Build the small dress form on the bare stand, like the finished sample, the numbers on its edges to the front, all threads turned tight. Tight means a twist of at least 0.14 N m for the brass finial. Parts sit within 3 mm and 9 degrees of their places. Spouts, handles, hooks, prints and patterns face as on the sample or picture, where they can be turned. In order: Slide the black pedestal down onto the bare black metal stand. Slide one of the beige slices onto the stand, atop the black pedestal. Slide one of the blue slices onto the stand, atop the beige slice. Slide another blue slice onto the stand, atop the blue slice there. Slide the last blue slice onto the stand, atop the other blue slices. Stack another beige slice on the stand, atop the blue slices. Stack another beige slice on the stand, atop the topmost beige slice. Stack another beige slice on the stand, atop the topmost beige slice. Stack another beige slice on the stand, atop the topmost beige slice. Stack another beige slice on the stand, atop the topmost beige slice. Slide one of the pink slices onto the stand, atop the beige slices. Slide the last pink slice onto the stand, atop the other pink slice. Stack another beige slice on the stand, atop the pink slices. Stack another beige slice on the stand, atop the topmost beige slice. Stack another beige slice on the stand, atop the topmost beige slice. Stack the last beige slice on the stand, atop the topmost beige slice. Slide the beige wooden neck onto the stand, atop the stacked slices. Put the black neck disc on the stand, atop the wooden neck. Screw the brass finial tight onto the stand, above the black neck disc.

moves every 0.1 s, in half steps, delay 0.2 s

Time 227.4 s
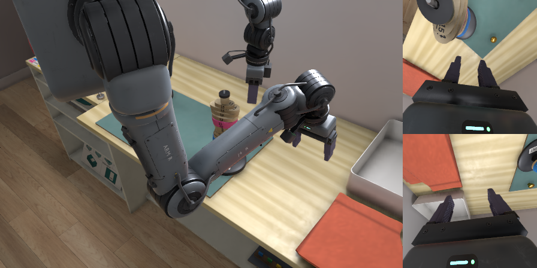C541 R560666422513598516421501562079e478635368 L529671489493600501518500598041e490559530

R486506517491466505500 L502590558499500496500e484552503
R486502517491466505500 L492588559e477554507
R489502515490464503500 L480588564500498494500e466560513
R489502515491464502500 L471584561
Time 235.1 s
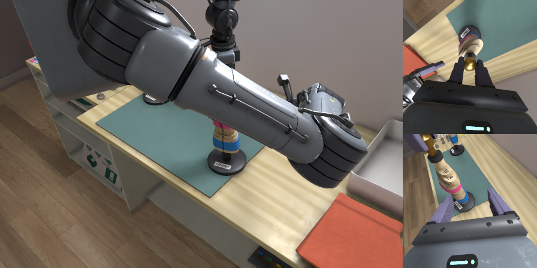C541 R532668466455555570584500554079e542596352 L506651478500600500484500599028e480554541

R487500503506464508500
R488500502506464508500e511466588
R488498502506464508500e508458593
R490498501504466507500e498464593
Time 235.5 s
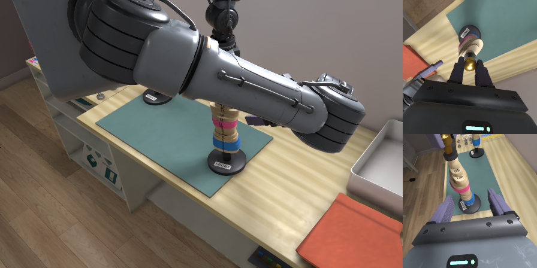C541 R529668467435549558567500575079e545592367 L506651478500600500484500599028e480554541

R492500499502472506500e491478576
R493500501502480506500
R487504503
R475512511500498500500e495502507
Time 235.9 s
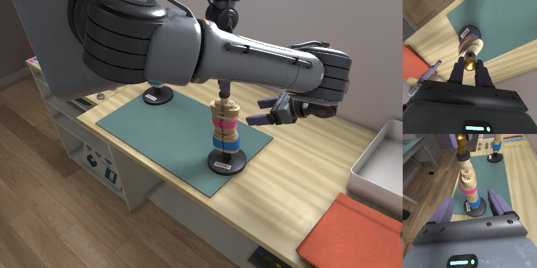C541 R527668467420543542546500589079e544585386 L506651478500600500484500599028e480554541

R454524520e491512505
R438530529
R438532529
R447528524
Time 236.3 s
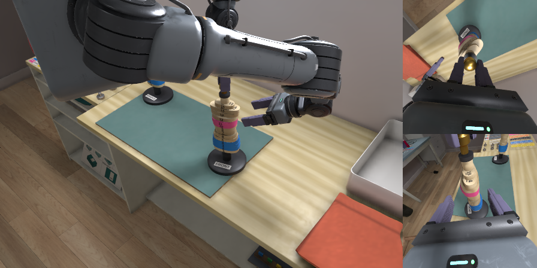C541 R522671470418542538542500591079e542586390 L506651478500600500484500599028e480554540

R453526522
R457522520
R467518517
R473514512
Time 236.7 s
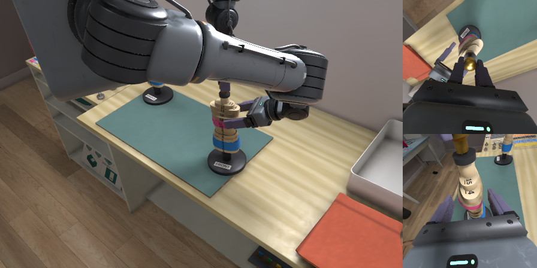C541 R509677475418542538542500591079e538591394 L506651478500600500484500599028e480554541

R485508504
hold
hold
R500500500
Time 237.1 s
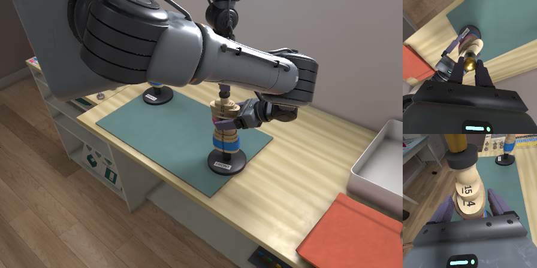C541 R503680478418542538542500591079e535594396 L506651478500600500484500599028e480554540

R500500500500500500460
R499500498500500500460
R499500498500500500460
hold
R500500500500500500460
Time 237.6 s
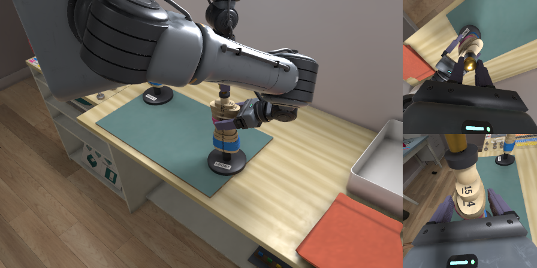C541 R503680478418542539543500591079e535594396 L506651478500600500484500599028e480554541

R500500500500500500460
R500500500500500500490 L500508500500508500500
R500500500500500500490 L500508500500544500500
R500500500500502500490 L500508500500584500500e506490495
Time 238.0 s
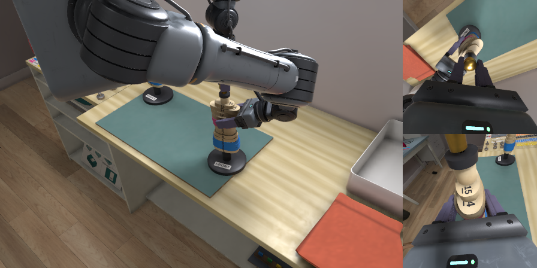C541 R503680478418542538542500591062e535594396 L506651478500600500484500599028e480554541

L500508500500602500500e508484494
L500508500500606500500e507484496
Re503504495 L500508500500606500500e506488495
L500508500500606500500e508492494
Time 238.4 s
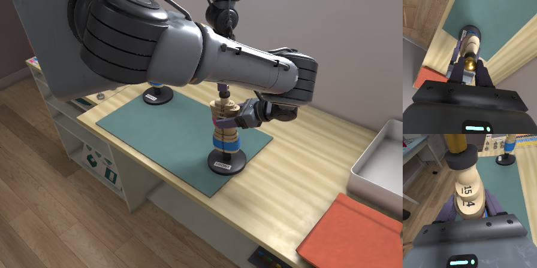C541 R503680478418543538542500591062e535594396 L506651478500600500536500593028e481551540

L500508500500606500500e506488495
L500508500500606500500e506486495
R500500500502498499500 L500508500500606500500e506484495
L500508500500606500500
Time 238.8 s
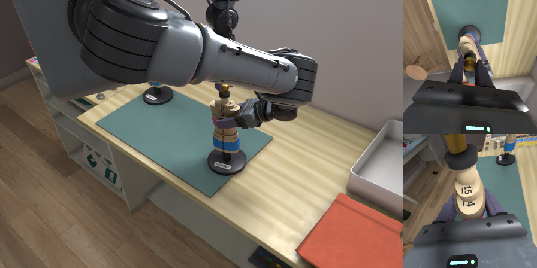C541 R503680478418543538542501591062e535594396 L506651478500600500592500540028e482548539

R502500499500496500500 L500508500500606500500
L500508500500606500500
R500500500500496500500 L500506500500606500500e508482491
R500500500500496500500 L500506500500606500500
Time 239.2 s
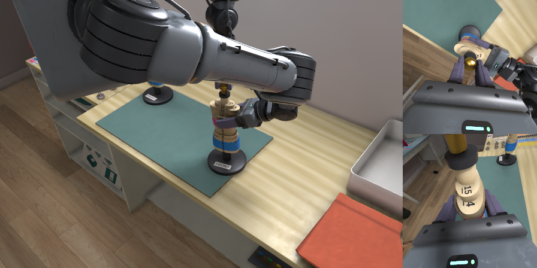C541 R503680478417542536540500592062e534593398 L506651478500600500593500462028e483544538

R500502500502494499500 L500506500500608500500
R500502500502494499500 L500506500500608500500e508484488
R500500500500494500500 L500506500500606500500
L500506500500606500500e502504499
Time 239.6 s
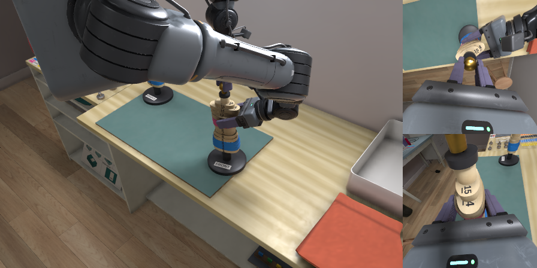C541 R503680478416542534537500593062e533593400 L506651478500600500537500407028e485541536

R500500500 L498506501500606500500
R500500500500498500500 L498506501500606500500
L498506501500606500500e498510504
L498506501500606500500
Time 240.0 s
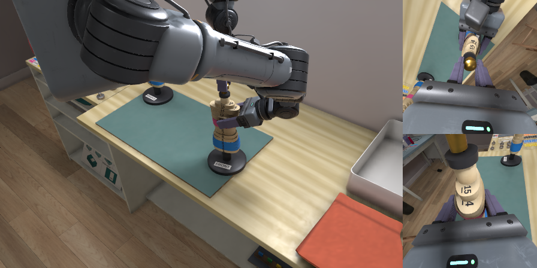C541 R503680478415542532535500594062e532593402 L506651478500600500460500408028e485539535

L498506501500606500500
L498504501500606500500e500502500
L498504501500606500500e498514501
L500504500500606500500
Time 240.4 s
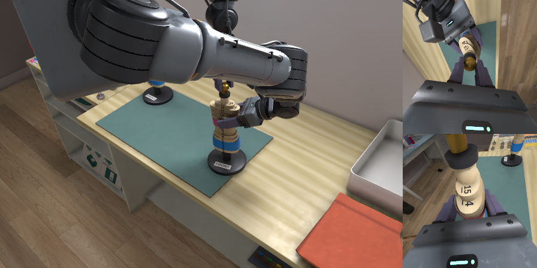C541 R503680478415542531535500594062e532593402 L506651478500600500406500465028e485538535

L500504500500606500500
L500504500500602500500
L500504500500578500500
L500504500500550500500
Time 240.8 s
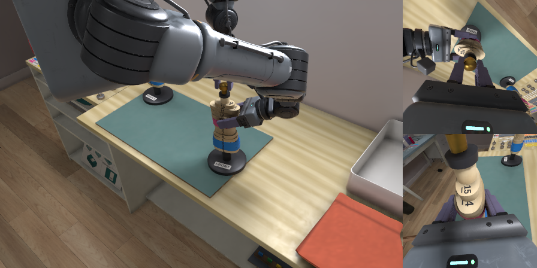C541 R503680478415542531535500594062e532593402 L506651478500600500406500533028e485538535

L500504500500528500500
L500504500500516500500
hold
hold
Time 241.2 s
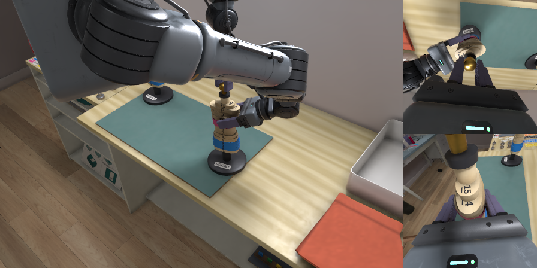C541 R503680478415542531535500594062e532593402 L506651478500600500435500576028e486536533

L500504500500500500510
L500504500500500500509
hold
hold
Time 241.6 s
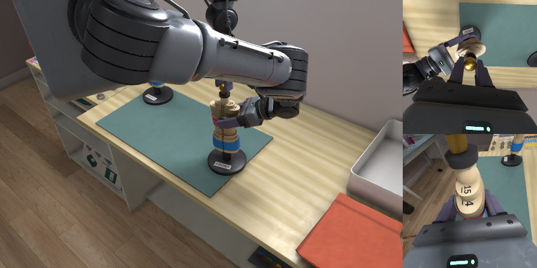C541 R503680478415542531535500594062e532593402 L506651478500600500437500578028e486536533

L500500500500492500500
L500500500500454500500e500500500
L501500502500414500500
L501500502500396500500
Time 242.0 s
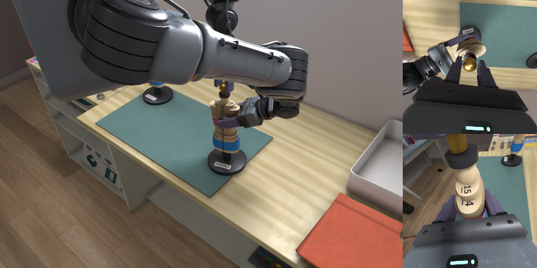C541 R503680478415542531535500594062e532593402 L506651478500600500432500573037e486537533

L498502501500392500500
L500500500500390500500
L500500500501390502500
L500500500500390500500e495516507
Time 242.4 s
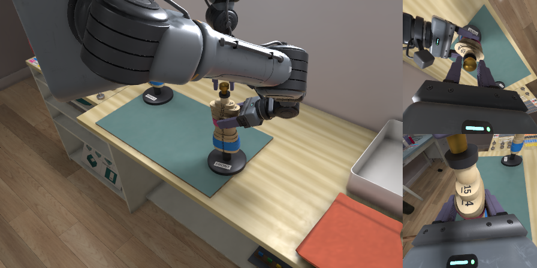C541 R503680478415542531535500594062e532593402 L506652479500600500400500504037e485540535

L500500500502392499500
L498500501500392500500
L500502500500392500500
L500500500500390500500e495516504
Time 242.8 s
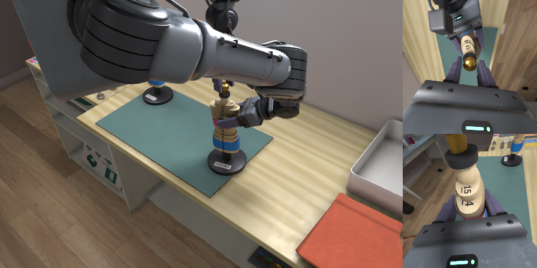C541 R503680478415542531535500594062e532593402 L506651479500600500423500436037e484544537

L502500499500390500500
L500500500500392500500
L500500500500392500500e497514503
L498500501501392502500
